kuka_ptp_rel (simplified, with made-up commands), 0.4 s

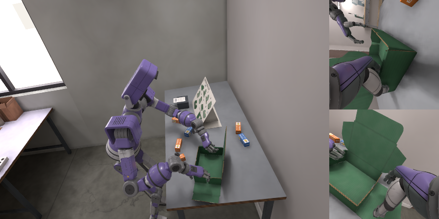R joints 24 37 -1 123 36 -75 21, 466 -245 120, 8 15 -98, 99 5 9, 82, tips 15 -2 125, 21 96 125, 4 94 125, -12 94 122. L joints 52 30 -47 96 49 -43 -70, 554 38 55, 70 -2 -71, 7 100 4, 12, tips 13 -32 124, 21 -60 124, 4 -59 125, -13 -58 121. Torso joints 467. Base. Camera 591 -1043 1226, -24 78 -58, 97 18 -17

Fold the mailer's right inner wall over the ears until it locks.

R: PTP_REL {A1 0.16, A2 8.16, A3 5.39, A4 -11.71, A5 19.68, A6 5.39, A7 -18.43}
R: GRIP(54.0)
R: SET_thumb({thumb_x 0.0, thumb_y 13.9, thumb_z 0.2})
R: SET_index({index_x -0.1, index_y -12.9, index_z 0.0})
R: SET_middle({middle_x 0.0, middle_y -7.7, middle_z -0.2})
R: SET_ring({ring_x -1.0, ring_y -8.0, ring_z 0.1})
L: PTP_REL {A1 1.77, A2 -3.71, A3 3.80, A4 6.85, A5 -7.07, A6 -16.00, A7 20.57}
L: GRIP(48.9)
L: SET_thumb({thumb_x 2.1, thumb_y 13.9, thumb_z 0.0})
L: SET_index({index_x 0.0, index_y -16.8, index_z 0.8})
L: SET_middle({middle_x 0.0, middle_y -15.6, middle_z 0.0})
L: SET_ring({ring_x 0.0, ring_y -17.8, ring_z 0.0})
